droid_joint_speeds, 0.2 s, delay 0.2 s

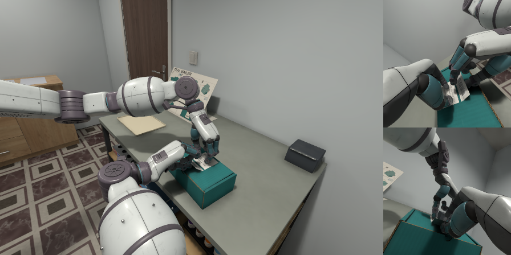R joints 69 33 -85 118 141 96 -83, 691 -32 110, 79 -9 -60, 57 -22 79, 9, tips 23 37 153, 23 78 155, 9 54 93. L joints 79 24 -55 83 83 -76 -43, 748 -32 100, 1 -1 -100, -1 100 -1, 10, tips 20 -37 153, 23 -80 155, 9 -54 93. Torso joints 499. Base. Camera 346 -378 509, 61 63 -48, 74 -67 5

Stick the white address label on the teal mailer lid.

[-0.06, 0.05, -0.05, 0.18, -0.09, 0.09, -0.10, 0.92, 0.000, 0.000, 0.000, 0.000, 0.000, 0.000, 0.000, 0.000, 0.000, -0.01, 0.01, 0.00, 0.03, 0.00, 0.00, 0.02, 0.90, 0.000, 0.000, 0.000, 0.000, 0.000, 0.000, 0.000, 0.000, 0.000, 0.000, 0.000, 0.000, 0.00]
